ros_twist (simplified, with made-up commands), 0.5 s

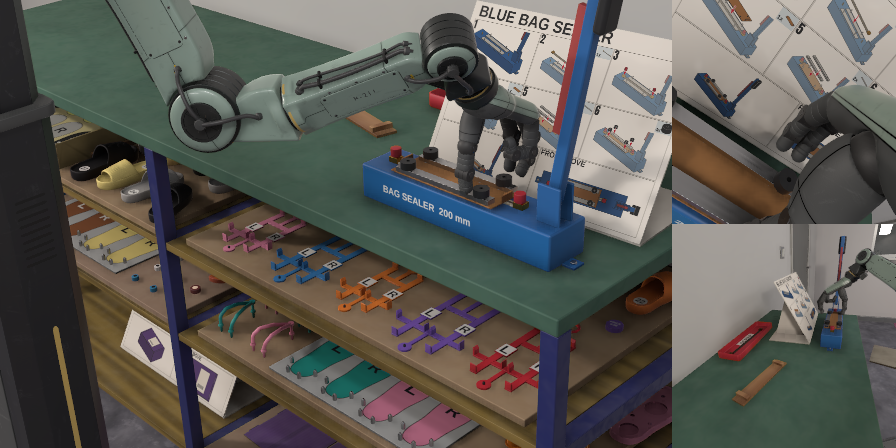R 497 -360 90, -1 0 -100, 100 0 -1, 81, tips 30 5 148, 31 105 150, 8 105 150, -14 48 80. Base. Camera -674 -1318 795, 59 66 -46, 73 -68 -5

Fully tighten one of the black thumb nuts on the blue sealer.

twist: {linear: {x: -0.017, y: 0.005, z: 0.016}, angular: {x: 0.00, y: 0.00, z: 0.07}}
gripper: {position: 0.072}
thumb: {thumb_x: -0.023, thumb_y: 0.013, thumb_z: 0.000}
index: {index_x: 0.000, index_y: -0.007, index_z: 0.000}
middle: {middle_x: 0.000, middle_y: -0.010, middle_z: 0.000}
ring: {ring_x: 0.000, ring_y: 0.000, ring_z: 0.000}
cmd_vel: {linear: {x: 0.000, y: 0.000}, angular: {z: 0.000}}
